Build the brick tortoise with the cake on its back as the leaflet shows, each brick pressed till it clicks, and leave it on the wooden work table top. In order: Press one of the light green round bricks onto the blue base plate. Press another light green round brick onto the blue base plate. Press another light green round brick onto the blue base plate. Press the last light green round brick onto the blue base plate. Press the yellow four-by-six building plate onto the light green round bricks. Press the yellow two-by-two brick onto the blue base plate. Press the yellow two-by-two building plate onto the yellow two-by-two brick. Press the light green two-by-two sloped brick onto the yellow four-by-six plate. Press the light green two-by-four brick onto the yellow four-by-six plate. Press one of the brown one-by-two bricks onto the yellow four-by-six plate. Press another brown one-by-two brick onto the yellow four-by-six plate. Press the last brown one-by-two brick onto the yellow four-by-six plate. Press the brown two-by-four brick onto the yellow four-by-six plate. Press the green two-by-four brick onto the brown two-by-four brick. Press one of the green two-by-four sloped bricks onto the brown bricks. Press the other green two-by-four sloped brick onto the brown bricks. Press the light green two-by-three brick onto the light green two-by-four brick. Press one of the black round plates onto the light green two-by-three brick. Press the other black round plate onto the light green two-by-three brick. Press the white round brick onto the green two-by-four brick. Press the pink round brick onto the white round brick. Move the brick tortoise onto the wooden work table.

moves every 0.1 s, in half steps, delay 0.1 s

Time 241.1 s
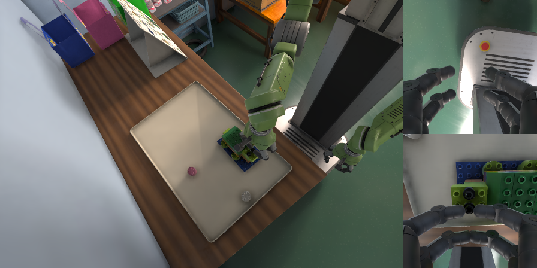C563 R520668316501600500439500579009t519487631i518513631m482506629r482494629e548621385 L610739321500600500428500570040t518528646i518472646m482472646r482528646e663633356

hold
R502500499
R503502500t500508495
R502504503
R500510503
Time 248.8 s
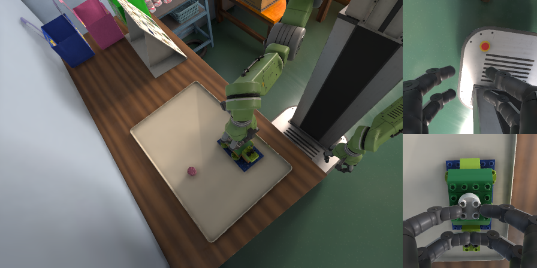C563 R506665322497600500580502560021t518484630i518520632m482506627r482494627e546624386 L610739321500600500428500570040t518528646i518472646m482472646r482528646e663633356

R502504503
R500504503
hold
R500504500
R500510500
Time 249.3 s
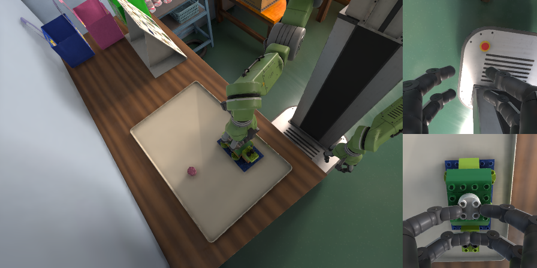C563 R506665322497600500580502560021t518484630i518520632m482506627r482494627e546624386 L610739321500600500428500570040t518528646i518472646m482472646r482528646e663633356

R500514503
R500520503t500507497
R501522504
R502526503
R502528503
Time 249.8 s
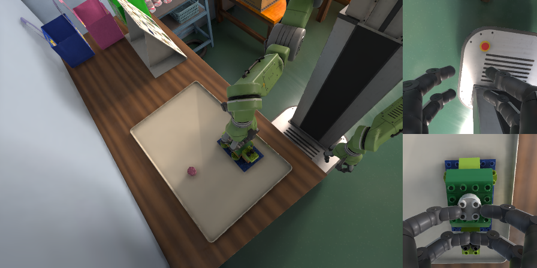C563 R506667322496600500580503560021t518483629i518520630m482506627r482494627e546625386 L610739321500600500428500570040t518528646i518472646m482472646r482528646e663633356

R502528506
hold
hold
R501512504t500504499i500493498m500498499r500502499
R501500502t500500501i500499500m500499500r500501500
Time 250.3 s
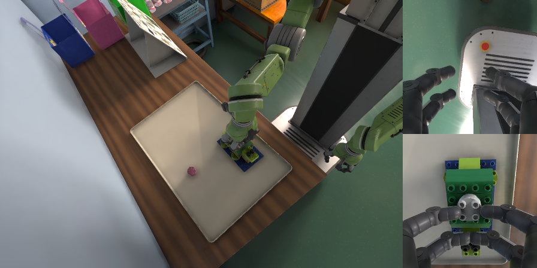C563 R506667322495600500580503561021t518482628i518520629m482506627r482494627e546625386 L610739321500600500428500569040t518528646i518472646m482472646r482528646e663633356

R500494500t500499500i500501500m500501500r500499500
R500488500t500498500i500502500m500502500r500498500
R498476501t500497500i500503500m500503500r500497500
R497472500t500496500i500504500m500507501r500493501
R484480490500494500500t500499501i500502501m500511502r500489502
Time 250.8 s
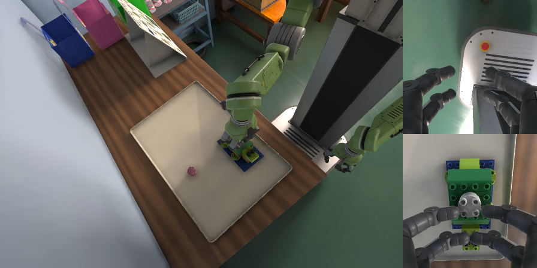C563 R506662322497600500579502561028t518479629i518523630m482511628r482489628e545623385 L610739321500600500428500570040t518528646i518472646m482472646r482528646e663633356

R463490476500484497500i500500501m500510502r500490502
R435496457500474497500t500501502i500498501m500507502r500493502
R412502447499464498500i500497500
R401518443499460498500m500502501
R396536447500460500500
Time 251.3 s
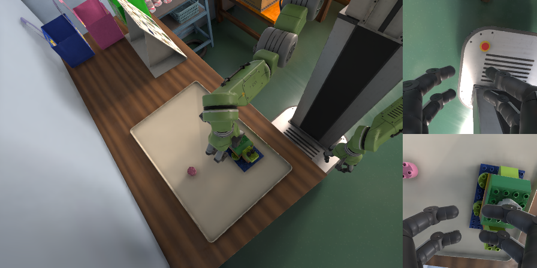C563 R489663311500600501562500578026t518480631i518521631m482519630r482480630e533617371 L610739321500600500428500570040t518528646i518472646m482472646r482528646e663633356

R393548452498460501500
R397550457496462501500
R417540469496470501500
R441528480496480501500
R470514491497490502500
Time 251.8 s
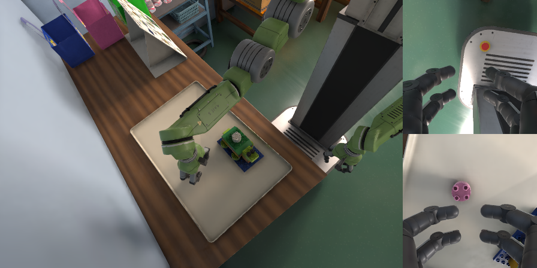C563 R465674301502600501537498593025t518480631i518521630m482520630r482480630e516612358 L609739321500600500428500570040t518528646i518472646m482472646r482528646e663633356

hold
hold
hold
hold
hold
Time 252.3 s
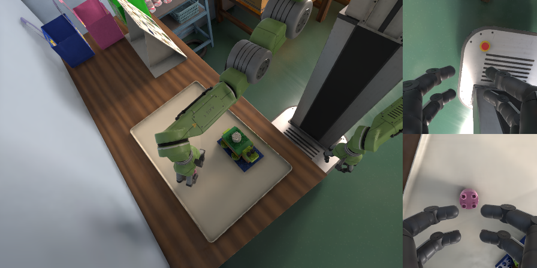C563 R464675301500600500536500593025t518480631i518521630m482520630r482480630e515612358 L610739321500600500428500570040t518528646i518472646m482472646r482528646e663633356

R500502500
hold
hold
hold
R504516502498498501500
R506534501
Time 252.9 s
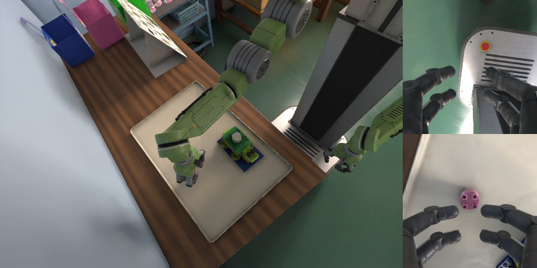C563 R464676300500600500535500594025t518480631i518521630m482520630r482480630e516613358 L610739321500600500428500570040t518528646i518472646m482472646r482528646e663633356

R506540501
R500530500
R501520502
R501512502t500503500i500497500m500497500r500503500
Rt500505500i500495500m500495500r500505500
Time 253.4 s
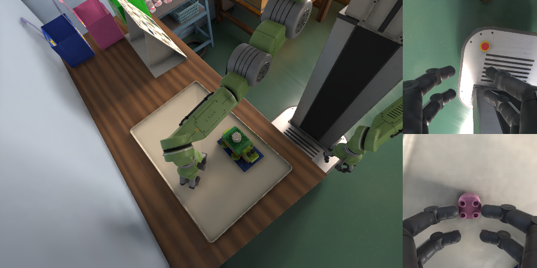C563 R465683300500600500535500594025t518480630i518521630m482520630r482480630e516615358 L610739321500600500428500570040t518528646i518472646m482472646r482528646e663633356

Ri500499500
Rm500495500r500505500
Rt500498500i500500499m500495500r500505500
Rm500495500r500505500
Rt500499500i500497499m500499499r500501499
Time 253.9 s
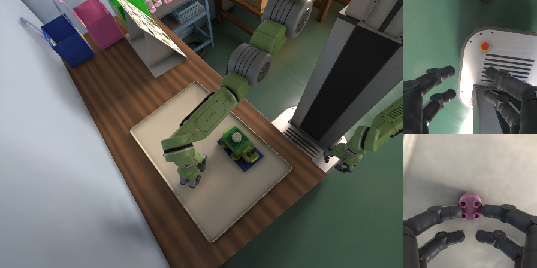C563 R465684300500600500535501594022t518483629i518521631m482512630r482488630e516615358 L610739321500600500428500570040t518528646i518472646m482472646r482528646e663633356

Rt500502500i500493498m500497498r500503498
hold
R501494502t500504499i500493497m500496498r500504498
R501484502i500492497
R501468502t500506497i500491496m500496498r500504498
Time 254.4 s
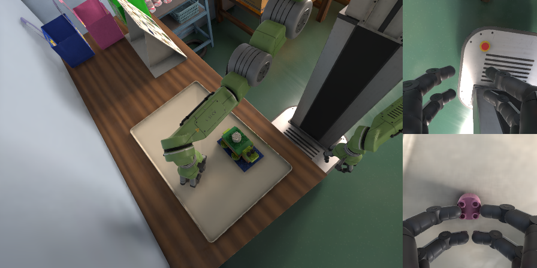C563 R465683300500600500535500594021t518483630i518520631m482509628r482492628e516615358 L610739321500600500428500570040t518528646i518472646m482472646r482528646e663633356

R505454503t500507497i500490496m500496498r500504498
R522442511500506500500t500506498i500492497m500499500r500501500
R542432518500516500500t500506497i500491497m500499500r500501500
R572428530502526499500t500507497i500490496m500498500r500502500
R594430541502534499500t500507496i500489495m500497498r500503498
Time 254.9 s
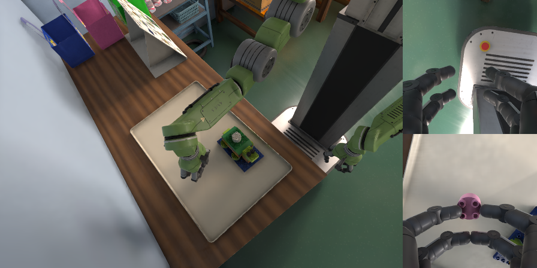C563 R473667304499600499544501590020t518483631i518520631m482507628r482493628e522615363 L610739321500600500428500569040t518528646i518472646m482472646r482528646e663633356

R605440549503538498500t500508496i500488494m500496498r500504498
R604452553503540498500t500508495m500495497r500505497
R602472557502540496500i500487494m500496498r500504498
R596492559502540496500
R575506550503532498500
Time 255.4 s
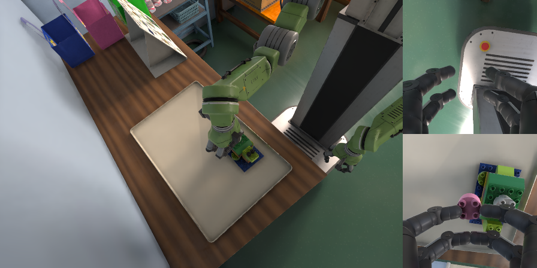C563 R501657319499600498575502566020t518483631i518520631m482506627r482494627e540618379 L610739321500600500428500569040t518528646i518472646m482472646r482528646e663633356

R551512536503522498500
R526510520502512496500
hold
R501502502t501506497i500490496m500499500r500501500
Rt501504497i500493497m500501501r500499501
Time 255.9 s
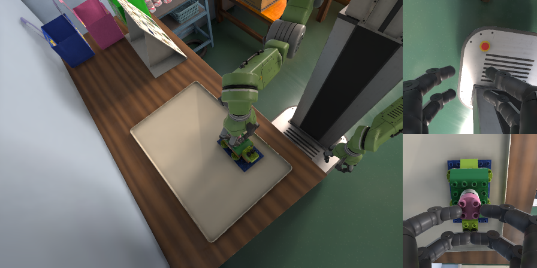C563 R506658323500600499579500561020t518484631i518520632m482506627r482494627e544620385 L610739321500600500428500570040t518528646i518472646m482472646r482528646e663633356

R501500502502500499500
hold
R500500500
R502502499497498502500
R503504498495498504500e507504509 Le500502500
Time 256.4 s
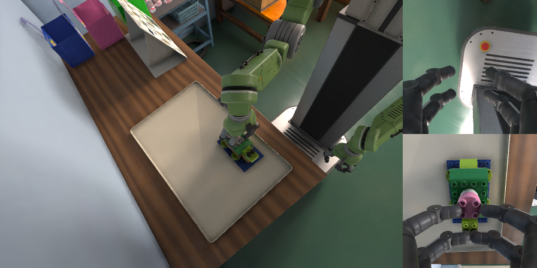C563 R506659322500600499579501561021t519483630i518520632m482508628r482493628e545621385 L610739321500600500428500570040t518528646i518472646m482472646r482528646e663633356

R502506499e506500508
R501506502e501500502
R501504502e501498502
R501502502e501496502
R500502503e501498502
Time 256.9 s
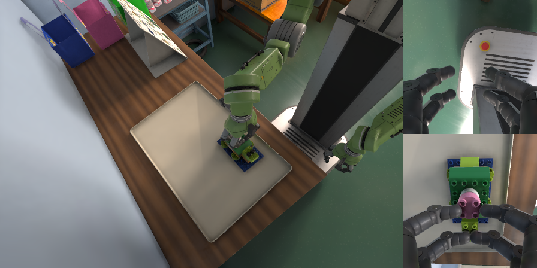C563 R507660322499600498579502561021t519483630i518520632m482508628r482493628e545620386 L610739321500600500428500570040t518528646i518472646m482472646r482528646e663633356

Re500502500
R498502501
R499506498t499505498i500492496m500499499r500501499
R500510500t499506498i500491496m500498499r500502499
R501516502t500506497i501490495m500497498r500503498
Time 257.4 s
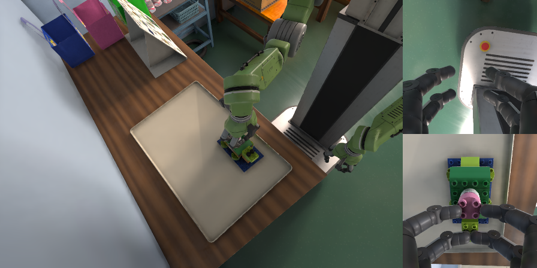C563 R506660322499600498579502561021t518483630i518520631m482507628r482493628e545621386 L610739321500600500428500570040t518528646i518472646m482472646r482528646e663633356

R502522503t500507497i501488495m500496498r500504498
R502524503i501487495
R502526503t500508497m500496497r500504497
R502526503t500508498i500487495m500496498r500504498
R502526503
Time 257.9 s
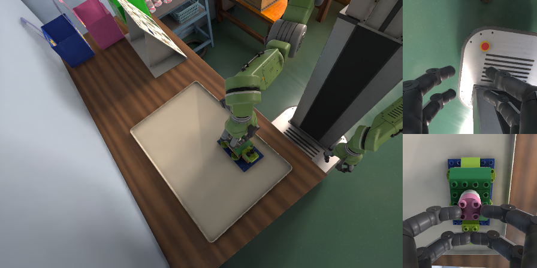C563 R506662322497600498579504561022t518483628i518521629m482506628r482494628e546622386 L610739321500600500428500570040t518528646i518472646m482472646r482528646e663633356

hold
hold
R502512503t500506499i500489497m500497498r500503498
R501500502t500502500i500496500m500499500r500501500
R501496502t500500499i500501500m500501500r500499500
R501490502t500499499
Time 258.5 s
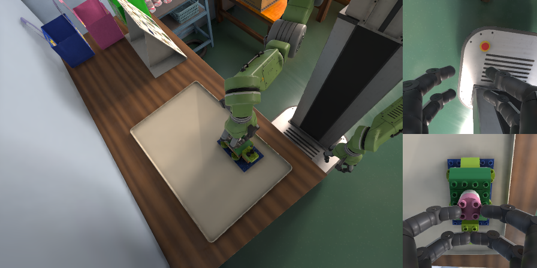C563 R506661322499600498579502561022t518483629i518520630m482507628r482493628e546621386 L610739321500600500428500569040t518528646i518472646m482472646r482528646e663633356

R498476504500500497500t500497499i500503499m500502500r500498500
R495468507503502498500i500504500m500503500r500497500
R493470508t500492502i500509501m500515502r500485502
R493482508502500499500t500488503i500514508m500521502r500479502
R495494509t500485507i500517514m500524507r500475507
